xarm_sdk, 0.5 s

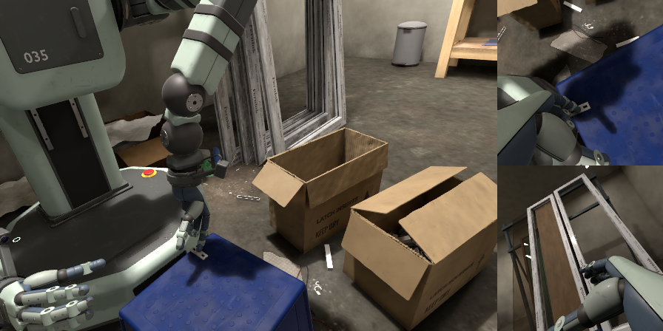R 394 -142 430, 46 89 0, 80 -41 43, 81, tips 13 -10 103, 18 89 104, 3 90 105, -11 90 102. L 368 22 339, 34 -68 -66, 28 -59 76, 48, tips 13 2 104, 13 -81 105, 5 -37 62, -8 -34 56. Camera 729 -180 730, -60 62 -51, 74 66 -7
right.set_servo_cartesian([393.8, -141.9, 430.2, 89.7, -64.3, 153.1])
right.set_gripper_position(850)
right.move_thumb(12.5, -10.3, 103.3)
right.move_index(17.8, 89.0, 104.3)
right.move_middle(3.3, 89.6, 105.3)
right.move_ring(-10.6, 89.9, 102.2)
left.set_servo_cartesian([368.2, 22.4, 339.1, 131.0, -0.4, 26.1])
left.set_gripper_position(502)
left.move_thumb(12.8, 1.6, 104.3)
left.move_index(12.9, -80.7, 105.0)
left.move_middle(5.1, -36.5, 62.4)
left.move_ring(-8.5, -33.8, 55.7)

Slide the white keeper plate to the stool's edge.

right.set_servo_cartesian([393.8, -141.9, 430.2, 89.8, -64.3, 153.0])
left.set_servo_cartesian([359.8, 23.7, 338.9, 131.0, -0.4, 26.1])
left.set_gripper_position(524)
left.move_thumb(12.6, 1.8, 104.4)
left.move_index(12.1, -85.1, 104.0)
left.move_middle(4.8, -36.5, 62.7)
left.move_ring(-8.4, -33.4, 56.0)
